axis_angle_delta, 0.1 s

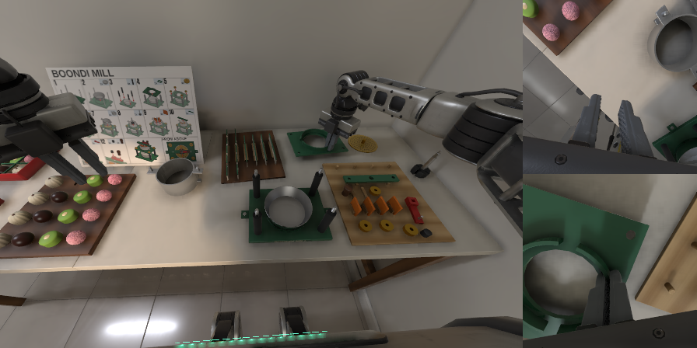R 585 -273 892, 0 0 -100, -82 -57 1, 3. L 342 290 1061, 0 0 -100, 57 -82 0, 22. Base. Camera 118 -5 1294, 66 -4 -75, -6 -100 0

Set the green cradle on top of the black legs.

right position: -1.9 1.1 4.8; rotation: 0.54 -0.61 -0.58 0.9; gripper: 0.0
left position: 0.0 0.0 0.0
base: 0.0 0.0 0.0
